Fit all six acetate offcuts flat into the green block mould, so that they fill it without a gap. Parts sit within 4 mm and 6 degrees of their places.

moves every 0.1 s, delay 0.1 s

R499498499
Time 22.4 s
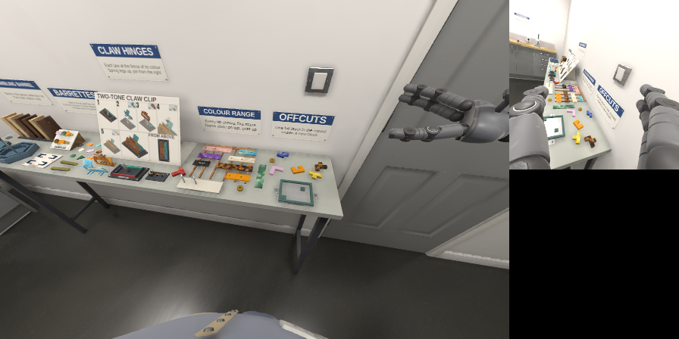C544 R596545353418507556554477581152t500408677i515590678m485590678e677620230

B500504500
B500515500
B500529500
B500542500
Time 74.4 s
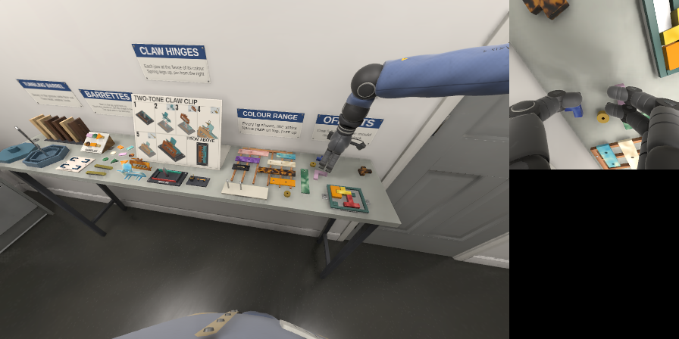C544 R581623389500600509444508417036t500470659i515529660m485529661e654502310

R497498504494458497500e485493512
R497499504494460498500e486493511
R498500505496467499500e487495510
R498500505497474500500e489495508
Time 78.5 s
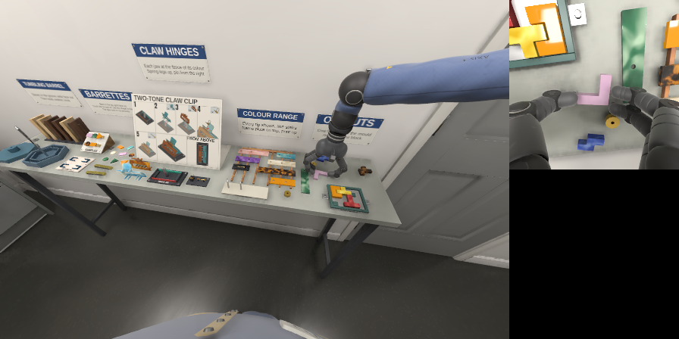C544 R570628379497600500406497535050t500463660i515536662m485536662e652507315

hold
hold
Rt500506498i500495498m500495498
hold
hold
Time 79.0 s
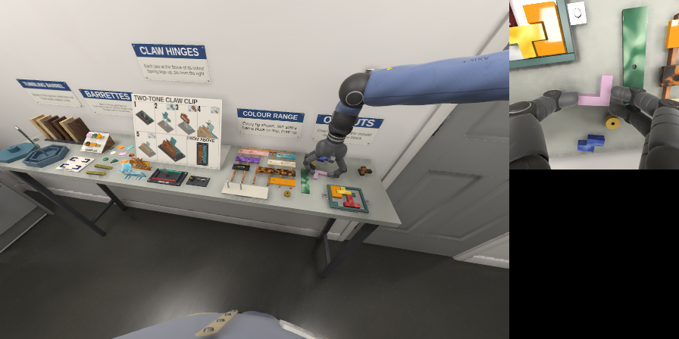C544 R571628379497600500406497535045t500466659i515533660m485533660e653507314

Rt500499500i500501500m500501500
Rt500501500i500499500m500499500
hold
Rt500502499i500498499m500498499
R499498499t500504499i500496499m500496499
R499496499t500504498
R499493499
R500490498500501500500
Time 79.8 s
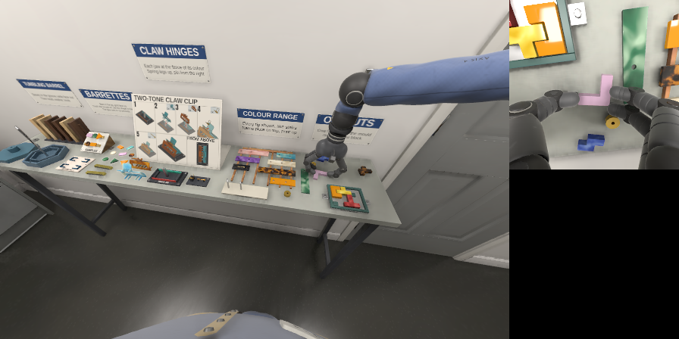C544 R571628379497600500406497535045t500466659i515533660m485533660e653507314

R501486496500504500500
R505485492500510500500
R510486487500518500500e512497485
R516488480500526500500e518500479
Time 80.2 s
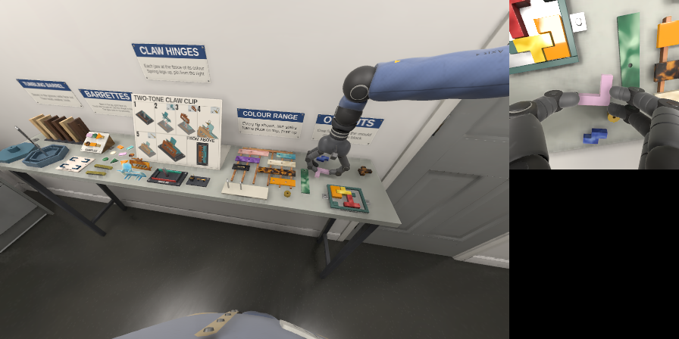C544 R573622377497600501411497546045t500466659i515533661m485533661e656505309

R521490475500533500500e522503474
R524492471499538500500e525505470
R526494469499540500500e525509469
R526497470500541500500e525511468
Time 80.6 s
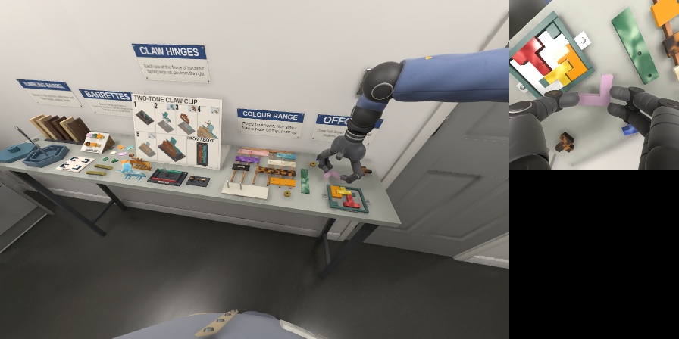C544 R582619366498600502446497584045t500466659i515533661m485533661e667506296

R525499471500541499500e524511469
R521501474499536500500e517505473
R518504478499529500500e512496476
R513505484499521499500e509497483
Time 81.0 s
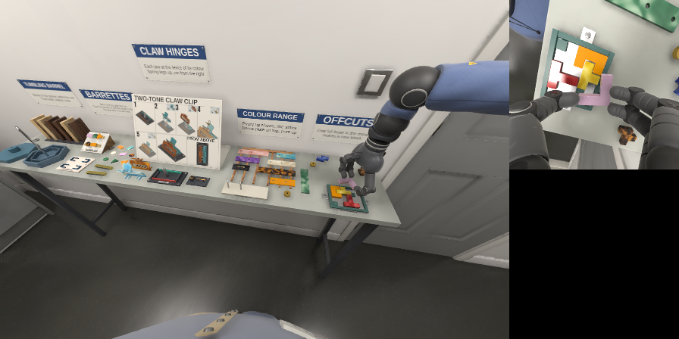C544 R593620354499600502500498600045t500466659i515533661m485533661e674508284

R507506490500513499500e506504491
R502506495500506500500e504505495
R500502498e502504498
hold
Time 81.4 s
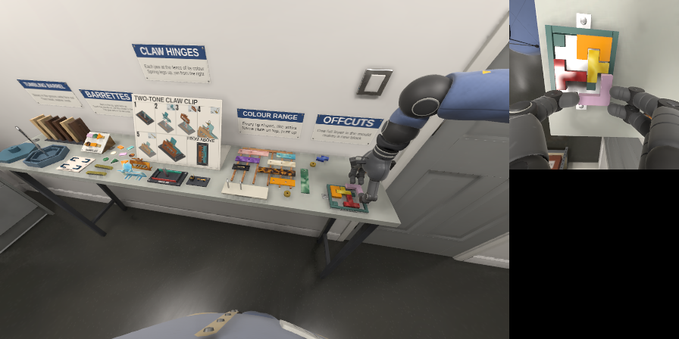C544 R596623350500600502517498598045t500466659i515533661m485533661e676508282

R499498499500500499500
hold
hold
R499499497
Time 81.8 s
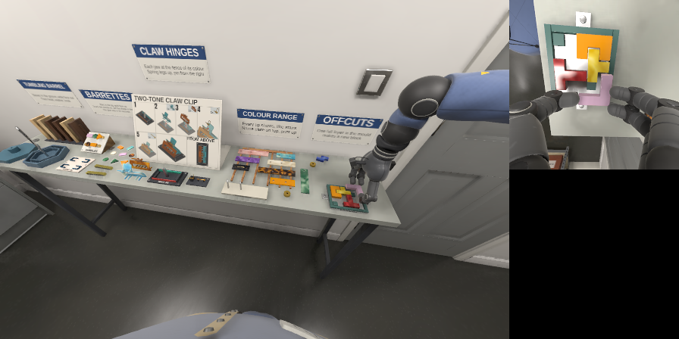C544 R596623350500600502517498598045t500466659i515533661m485533661e675508282

R499499496500501500500
R499499497
R499500499
R499502500
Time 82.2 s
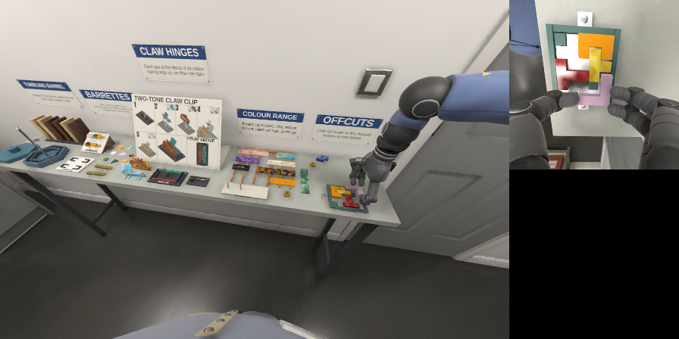C544 R596623349500600502518498598045t500466659i515533661m485533661e676508282

R498503499
R498503498
R497502498
R498502498
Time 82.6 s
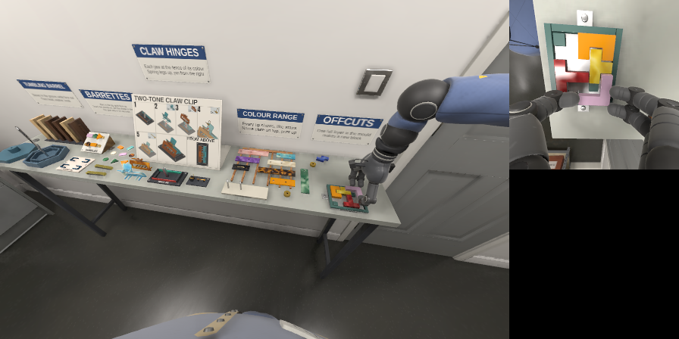C544 R596625349500600502518498598045t500466659i515533661m485533661e676510283

R499502499
R499501499
hold
hold
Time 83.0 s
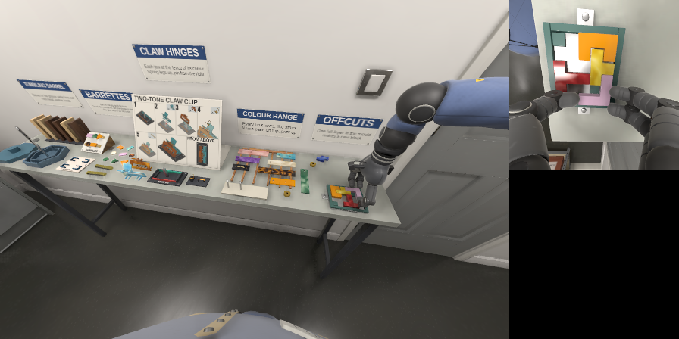C544 R596626349500600502518498598045t500466659i515533661m485533661e676510283

Rt500503499i500497499m500497499
Rt500501500i500499500m500499500
R499499500t500499501i500501500m500501500
Rt500498503i500503500m500503500
Rt500496506i500504503m500504503
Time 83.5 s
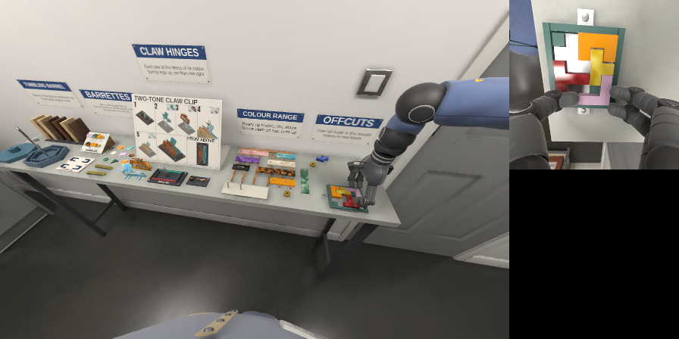C544 R596626349500600502518498598046t500465660i515533661m485533661e676510283

Rt500496504i500505505m500505505
Rt500498503
Rt500495502
Rt500496500m500500501
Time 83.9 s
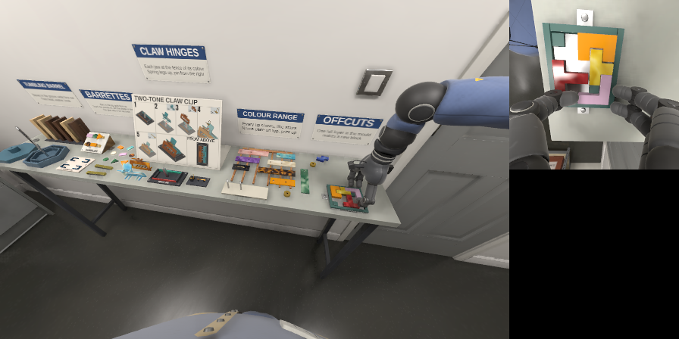C544 R596626349500600502518498598053t500464664i515539665m485539665e676510283

R499497498t500495500
R498494499t500498498
R497491502501498500500t500500497
R497489506501495499500t500501500
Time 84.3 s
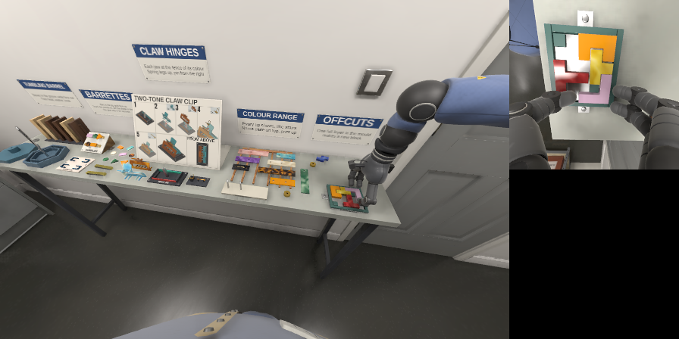C544 R595624350500600502517498599055t500461662i515539665m485539666e676509283

R495489515502489499500t500500502
R491491524503483498500e490491513
R488492534504477497500e484489521
R487492541504473496500e482491525
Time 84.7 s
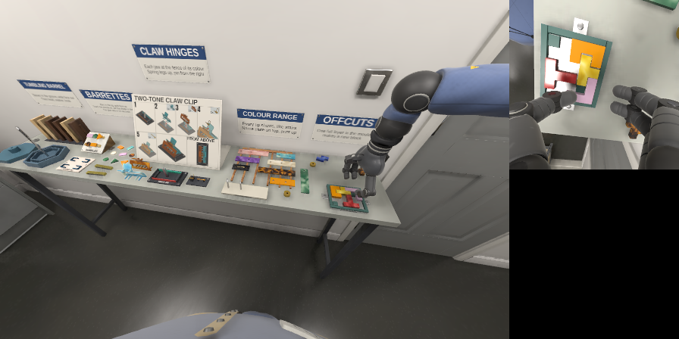C544 R593621358501600506497494600055t500461664i515539665m485539666e673506286

R486494545504470495500e481493527
R485496546505469495500e479494527
R485498546505469494500e478495527
R486499546505469493500e478496527
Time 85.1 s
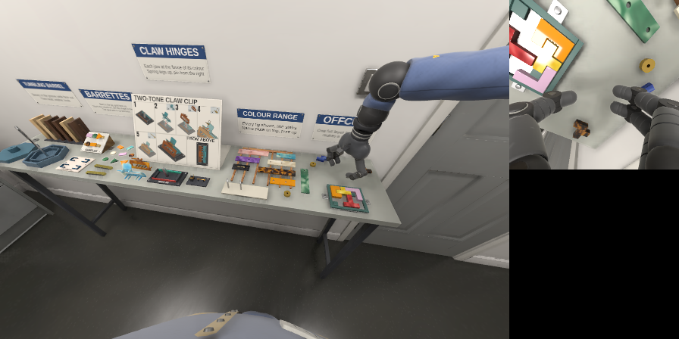C544 R587619380504599513448491585055t500461664i515539665m485539666e660500302

R486500546504469492500e477497527
R486502543504471493500e477499526
R489505536503476493500e481501522
R491505528503481494500e485502517
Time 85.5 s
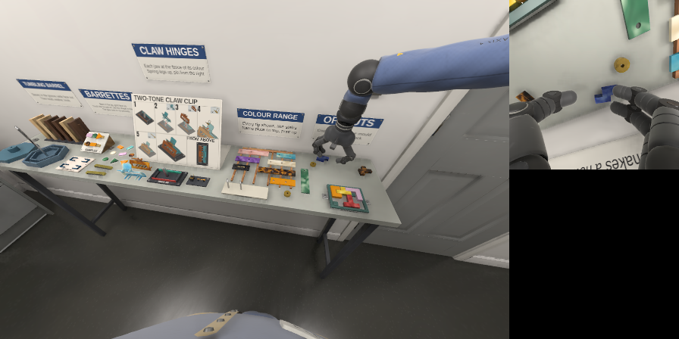C544 R582621399507598520416495555055t500461664i515539665m485539666e650499313

R494506518502487496500e491504511
R497506509502493498500
R498503503
hold
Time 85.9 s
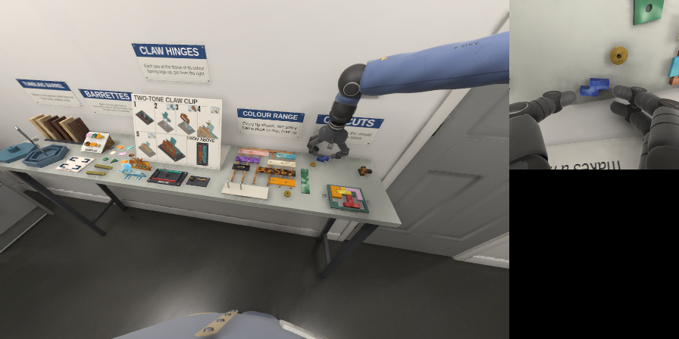C544 R581623405508597523410497543055t500461664i515539665m485539666e647500317

hold
hold
R499500500498499501500
R499501500496497501500
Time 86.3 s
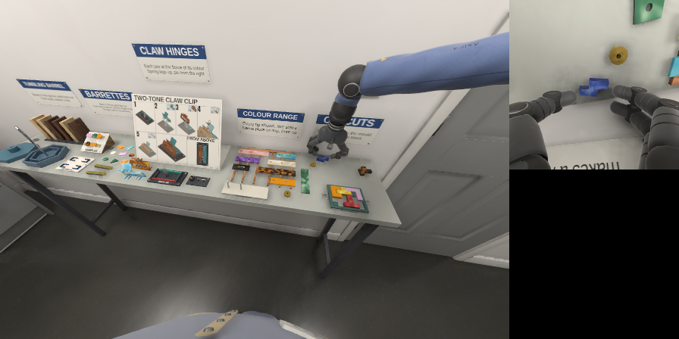C544 R580624405507597522410497543055t500461664i515539665m485539666e647500317

R499503500496496502500
R499505500496496502500
R500507500496498502500
R499506500498499501500
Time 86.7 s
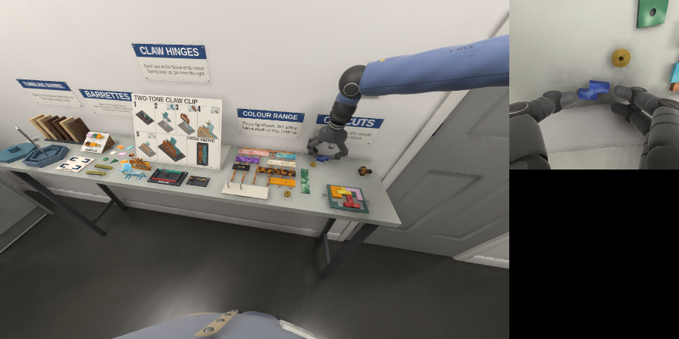C544 R580626405504598517408497538055t500461664i515539665m485539666e647501318

R499504499
hold
R499500499
hold
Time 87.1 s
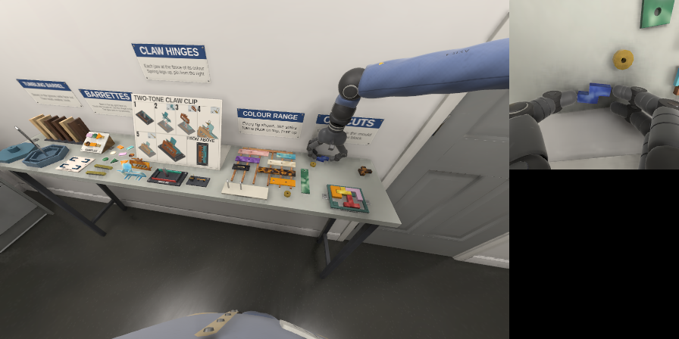C544 R580628405503599516407497538055t500461664i515539665m485539666e647503318

hold
hold
R499500499t500508494i500491494m500491494
R499501499t500512494i500487494m500488494
Rt500510496i500489496m500489496
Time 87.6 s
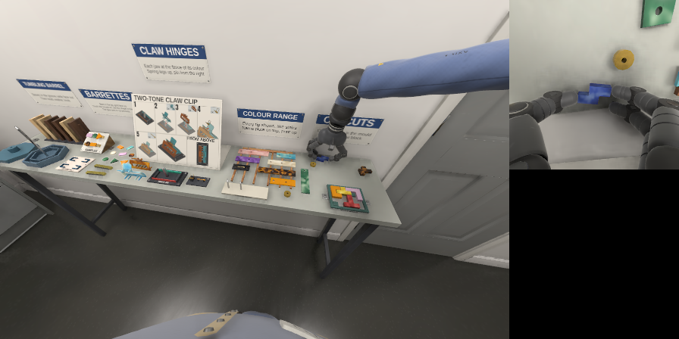C544 R581629405503599516407497538044t500466660i515534662m485531661e647504319

Rt500497503i500502501m500504502
R499500498t500497504i500501502m500506503
R501501495t500497503
R504500490t500502497i500497497m500499497
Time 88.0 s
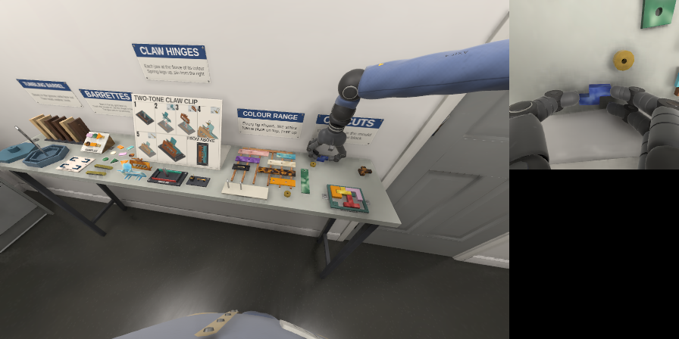C544 R581629405503599516407497538047t500464663i515535663m485533663e648504318

R507498486t500503495e509500491
R507497484m500498497e510498489
R506498485t500500499i500496500m500496500
R504498490t500506500i500496500m500495500
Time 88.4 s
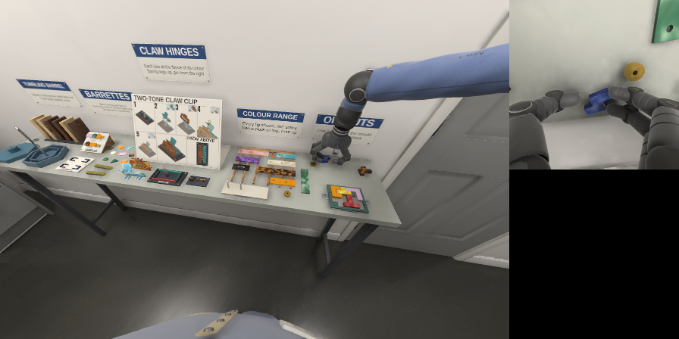C544 R584629399503599516407497538041t500467658i515531660m485531660e651503315

R502498495i500495500m500495500
Rt500503500i500499500m500500499
R499499499i500498500m500499500
Ri500499500m500499500
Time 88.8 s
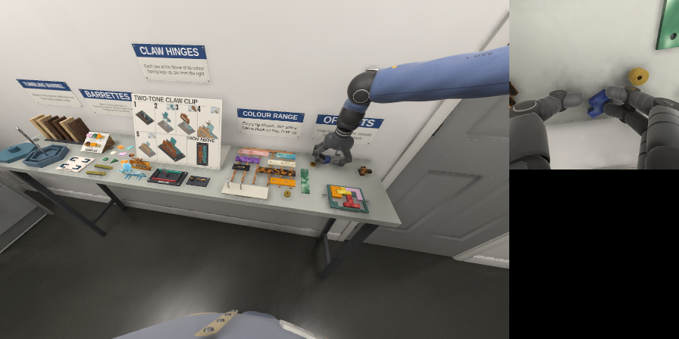C544 R585629398503599516407497538033t500472659i515527660m485527660e653503313

R498497500
R497496501499501501500t500499500i500501500m500501500
R495495502498502501500t500498500i500503500m500503500
R494495503497502501500t500498500i500504500m500504500
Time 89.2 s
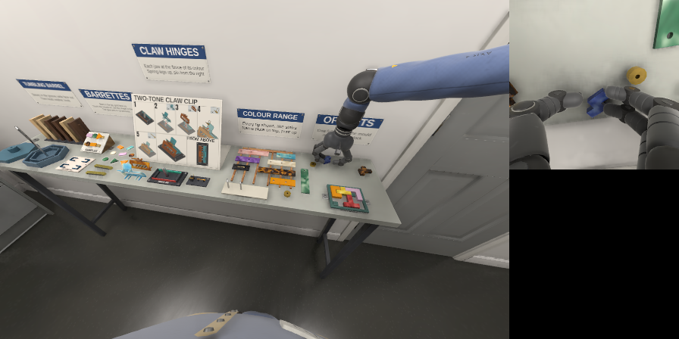C544 R584628398502599515408496539034t500470659i515527660m485527660e652503313

R495496504496502501500
R498497505496502501500t500499500
R501499506497502501500
R501501505497502501500
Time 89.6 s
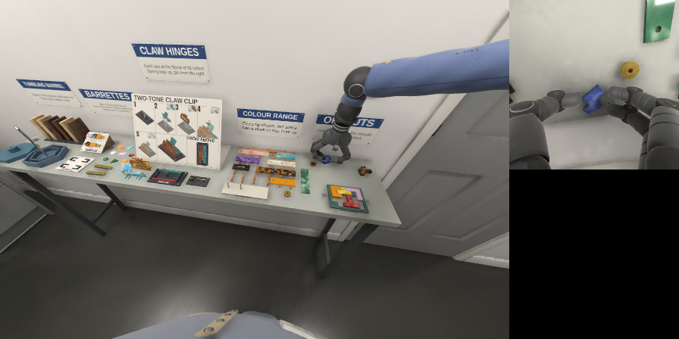C544 R583627400501600509409497542038t500469659i515530660m485530660e650503316

R501502503498501501500
R500502501
R500501500
R499500499
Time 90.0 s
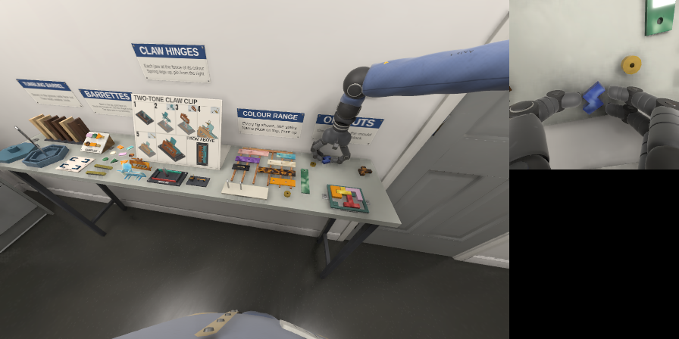C544 R584628402500600507410497543039t500469659i515530660m485530660e649504317

hold
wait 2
Rt500506500i500495500m500495500
hold
Ri500495500m500495500
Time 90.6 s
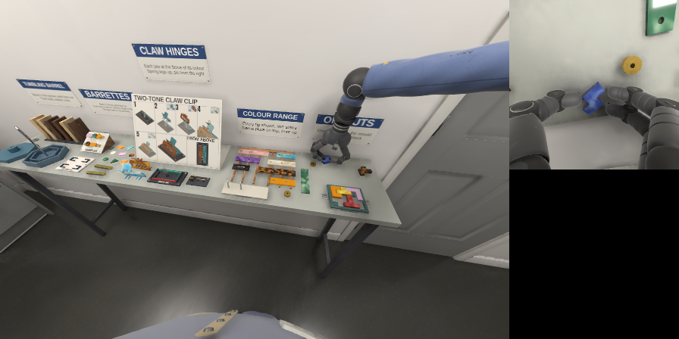C544 R584629401500600507410497543037t500470659i515529660m485529660e649504317

Rt500503500i500495500m500495500
Rt500498499i500499500m500499500
Rt500500498i500499499m500498499
Rt500501498
Rt500503499i500497499m500497499
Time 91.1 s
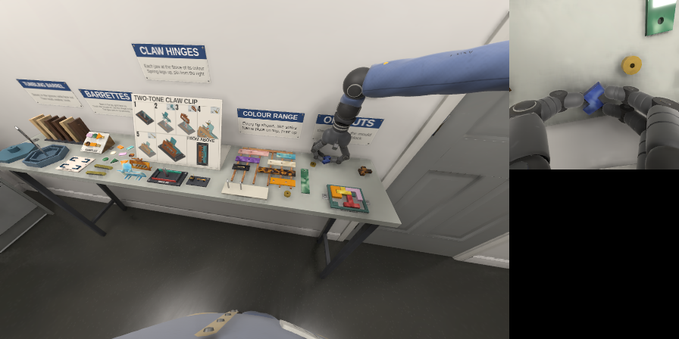C544 R584629401500600507410497543030t500472658i515525660m485525660e649504317

R499497499
R499496498
R498496496
R498495494
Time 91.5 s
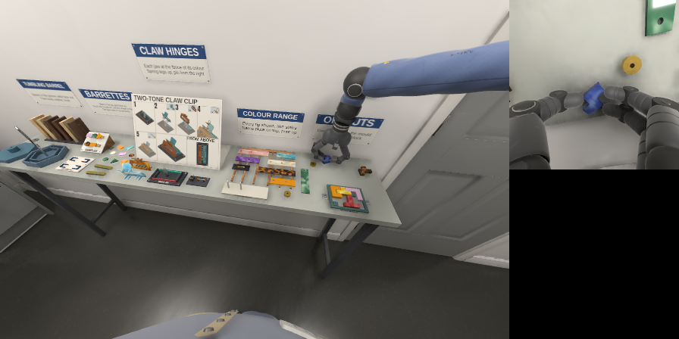C544 R584628401500600507410497543030t500472658i515524660m485524660e649504317

R498492492
R499488491500498500500
R501486487499494500500e506492490
R503486479499489500500e509490485
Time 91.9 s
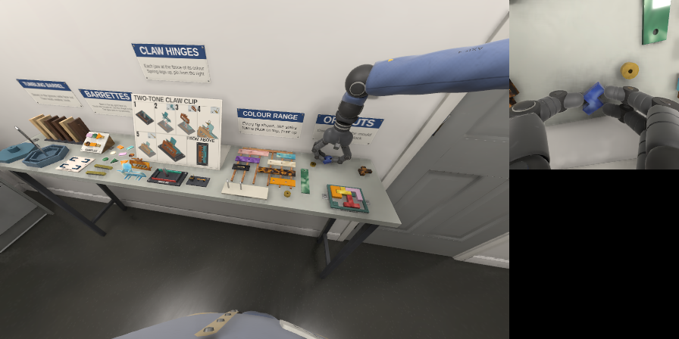C544 R583625398500600507409497542030t500472658i515524660m485524660e650503315

R505487468499485500500
R507488458499480500500
R509491452499477500500
R509493449499475500500e526498464
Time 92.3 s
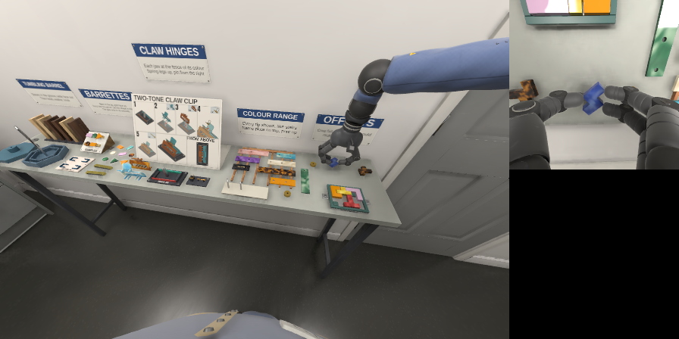C544 R586620383498600506401497516030t500472658i515524660m485524660e660498301

R509495448499475500500e525499463
R509496448499475500500e526504462
R509499449499475500500e525507462
R509501449499475500500e524509462
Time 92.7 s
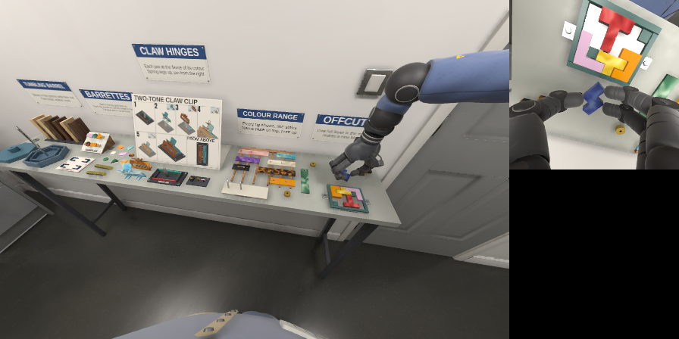C544 R590618363496600506402497483030t500472658i515524660m485524660e669498288

R508503454500478500500e522512465
R506504463500482500500e518512471
R504506472499486500500e512511480
R502507483499491500500
